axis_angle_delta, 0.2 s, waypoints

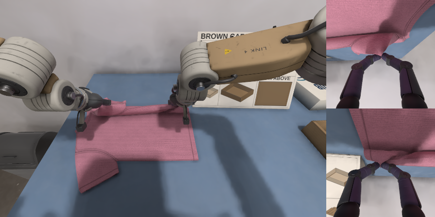R 538 -65 846, 60 1 -80, -1 100 0, 0, tips 0 -9 145, 0 7 144. L 498 228 886, 68 1 -73, -1 100 0, 0, tips 0 9 145, 0 -6 145. Base. Head 0 45. Camera 118 1 1244, 70 0 -71, 0 -100 0

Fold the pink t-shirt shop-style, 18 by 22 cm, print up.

right position: 0.6 -0.1 0.5; rotation: 0.45 -0.89 0.05 1.0; thumb: 0.0 1.1 -0.5; index: 0.0 -1.6 -0.8
left position: 1.5 0.0 1.4; rotation: -0.27 -0.96 -0.13 0.3; thumb: 0.0 -1.4 -0.7; index: 0.0 1.7 -0.8
base: 0.0 0.0 0.0
